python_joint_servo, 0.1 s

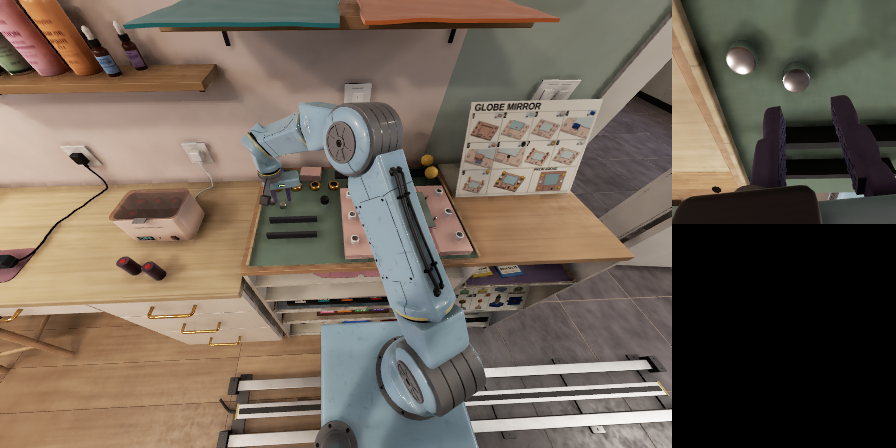R joints -22 42 23 82 -37 70 20, 535 347 60, 0 1 -100, 17 -99 -1, 31. Torso joints 436. Base. Camera 15 181 577, 62 -3 -79, -4 -100 0
arm.servo_j([-0.385, 0.739, 0.410, 1.424, -0.641, 1.219, 0.350])
arm.gripper.move(0.031)
torso.move(0.436)
base.move(0.000, 0.000, 0.000)

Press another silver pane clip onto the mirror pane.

arm.servo_j([-0.389, 0.765, 0.403, 1.415, -0.642, 1.199, 0.357])
